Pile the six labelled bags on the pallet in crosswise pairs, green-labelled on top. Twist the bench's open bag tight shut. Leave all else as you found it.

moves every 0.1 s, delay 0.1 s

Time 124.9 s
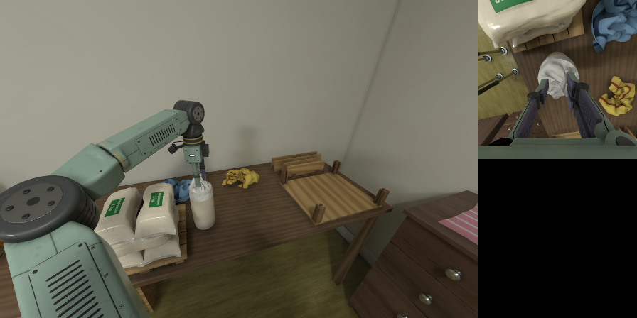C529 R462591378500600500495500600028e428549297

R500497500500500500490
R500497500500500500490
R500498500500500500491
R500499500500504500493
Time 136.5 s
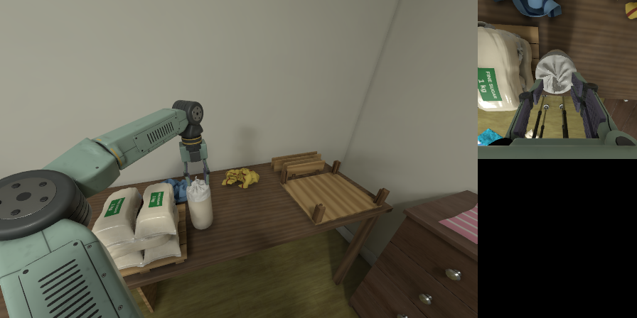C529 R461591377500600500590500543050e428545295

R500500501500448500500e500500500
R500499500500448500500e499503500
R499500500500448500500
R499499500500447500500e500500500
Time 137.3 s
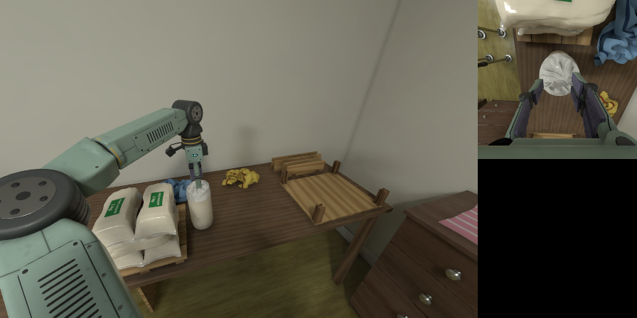C529 R461591378500600500466500594050e429545294

R499499501500469500460
R500499501500490500460
R501498500500498500460
R500497499500500500465
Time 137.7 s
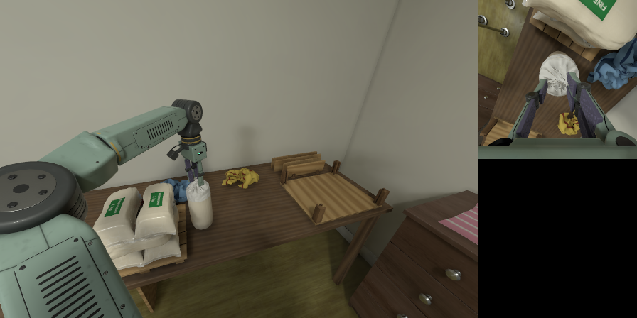C529 R460590378500600500427500568031e430541293

R500498500
R500498500
R500498500
R500498500
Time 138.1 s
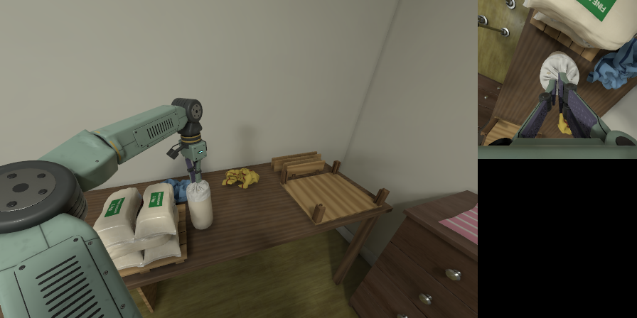C529 R460589378500600500427500568002e430541293

hold
R501499500500504500500
R500500500500523500500
R500501500500544500500
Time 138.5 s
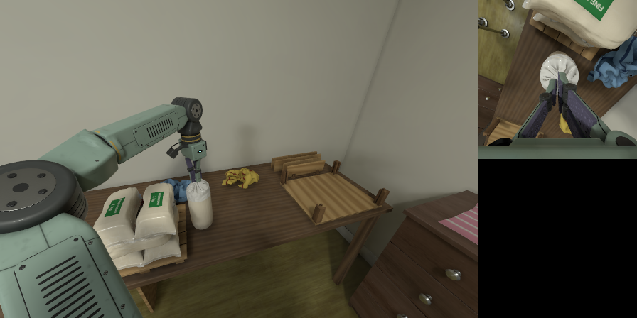C529 R461589378500600500432500573002e430541293

R500501500500553500500
R500501500500556500500
R500501500500555500500
R500501500500555500500e496516506
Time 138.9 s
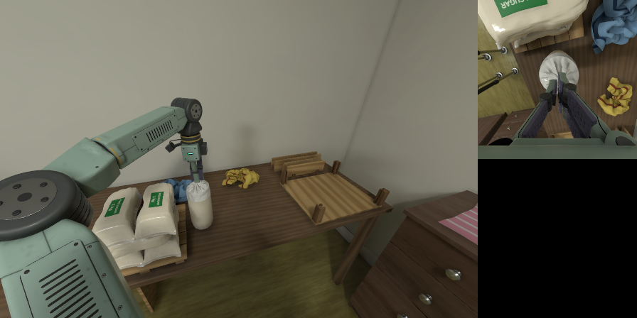C529 R460589378500600500504500600002e428546295

R500501500500555500500
R500501500500556500500
R500501500500554500500
R500501500500556500500
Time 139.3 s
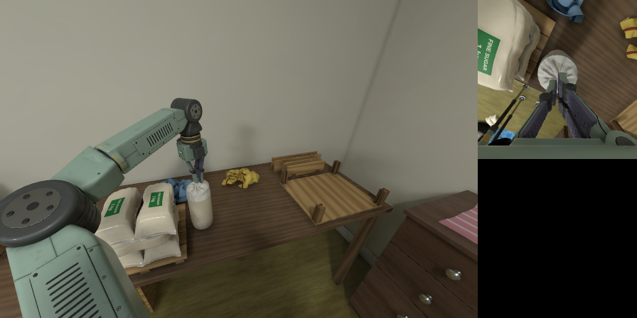C529 R461589378501600500577500564002e427552297

R500501500500555501500
R500501500500556500500
R500501500500555500500e500499499
R500501500500556500500
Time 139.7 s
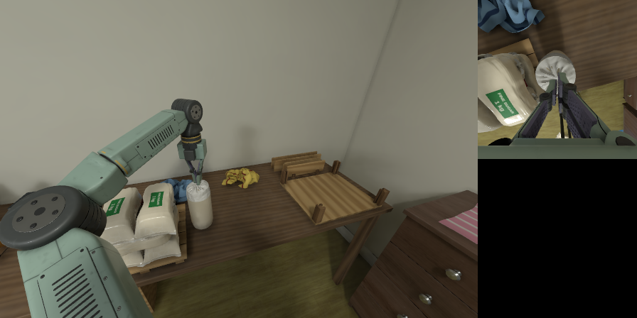C529 R460590378500600500599500487001e426556299

R500500500500554500500
R500501500500556500500e500497499
R500501500500555500500
R500500500500554500500
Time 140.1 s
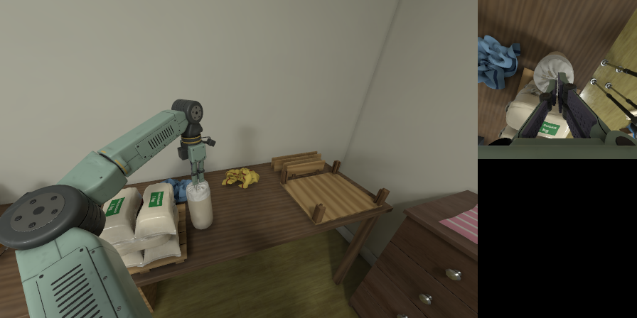C529 R461590378500600500557500418001e426555298

R500502500500555500500e499504501
R500501500500556500500e500495497
R500500500500555500500
R500501500500555500500
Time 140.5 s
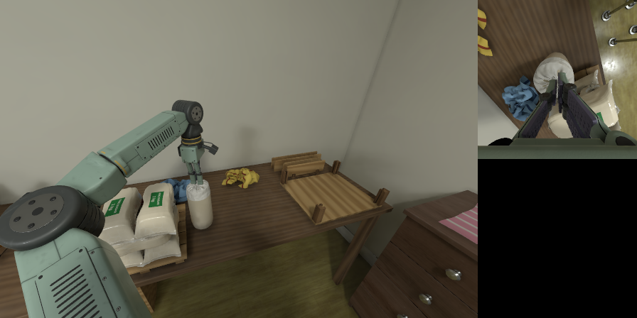C529 R461591378500600500478500402001e426555298

R500502501500555500500e500500500
R500501500500556500500e500495498
R500500500500555500500
R500501500500555500500
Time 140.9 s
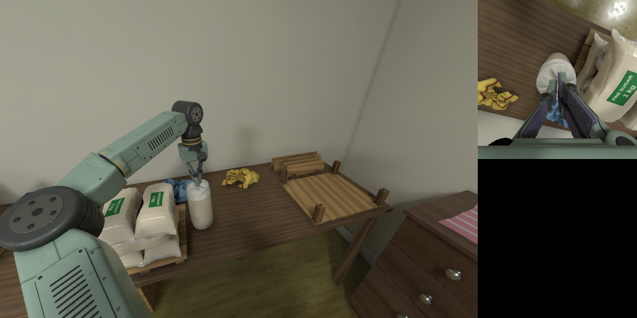C529 R461591378500600500414500449001e426556298

R500502500500556500500
R500501500500551500500
R500501500500533500500
R500500501500513500500
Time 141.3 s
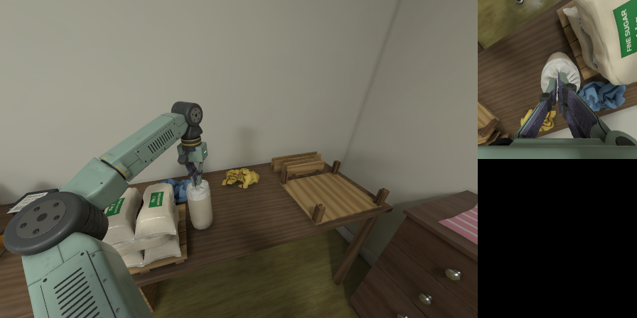C529 R460592378500600500403500523002e425559299

R500500500
hold
R500500500500500500528
hold
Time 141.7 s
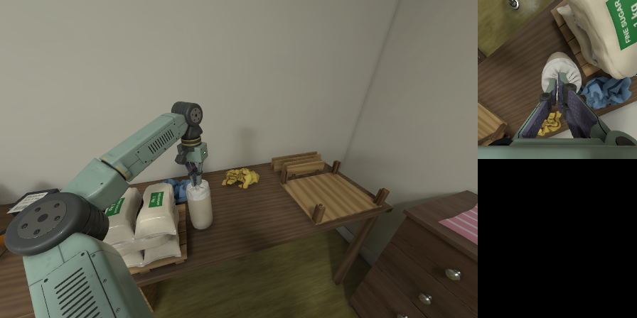C529 R461592378500600500404500528001e425560299

hold
hold
hold
hold
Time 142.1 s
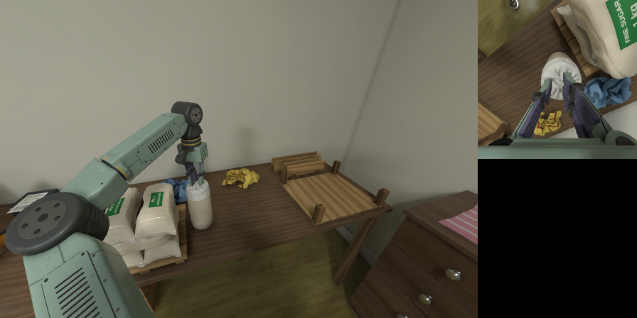C529 R460592378500600500404500528020e425560299

hold
hold
R500499500500500500540
R500492499500500500540
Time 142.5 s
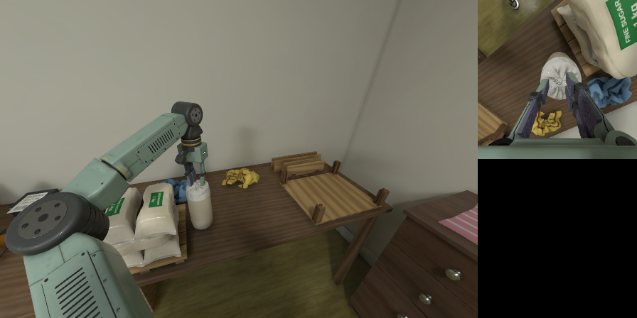C529 R461592378500600500404500528030e425560299

R501483497501500500540
R502474492504500501540
R503470485508500502540
R505472478512500503540
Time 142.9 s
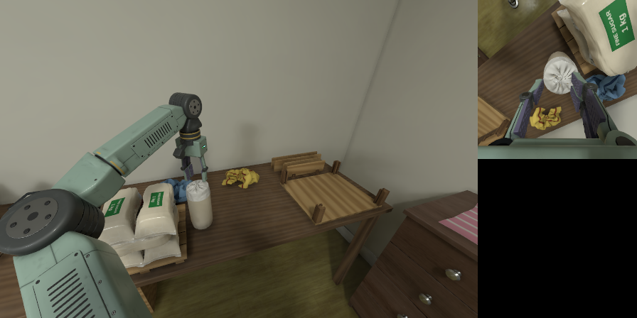C529 R461583375499600505404498528054e425556298

R507478472515500504540
R508484469517500504540
R508488468518500504540
R506493473518500504536
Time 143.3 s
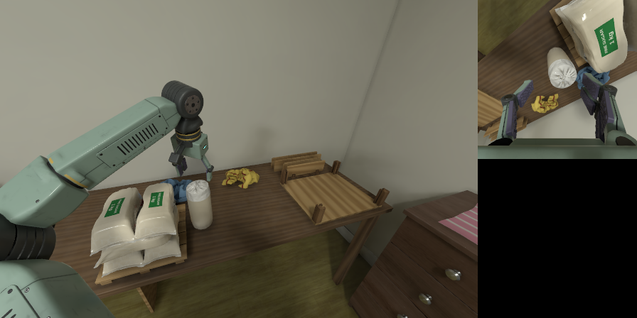C529 R464574363493596528405485526089e418552284

R504496480516500503500
R503498490510500502500
R501499497
hold
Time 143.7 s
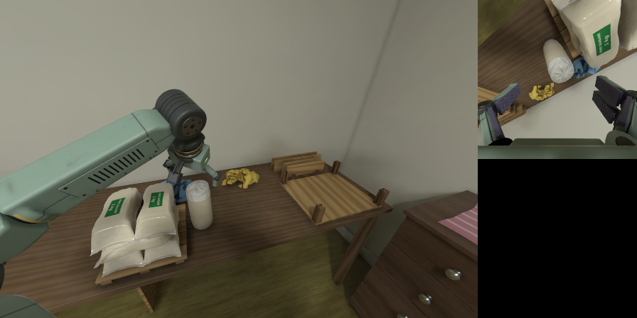C529 R466573356488588546405476522119e412554271

hold
hold
hold
R500501500
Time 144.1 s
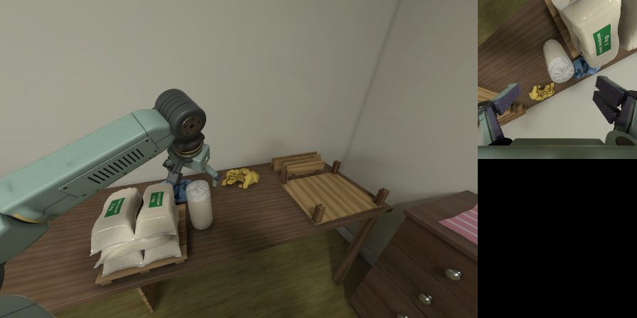C529 R466573356489588546405476522120e412554271

R500501501
hold
hold
hold
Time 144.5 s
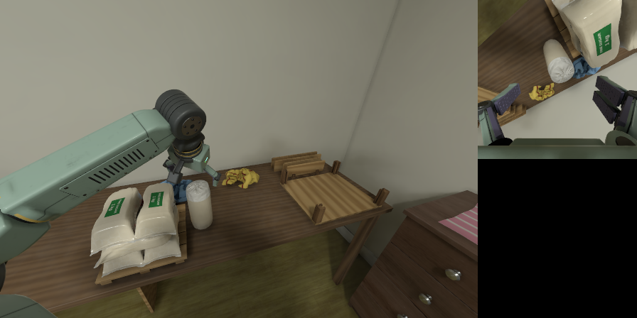C529 R466573356489588546405476522120e412554271

hold
hold
hold
hold
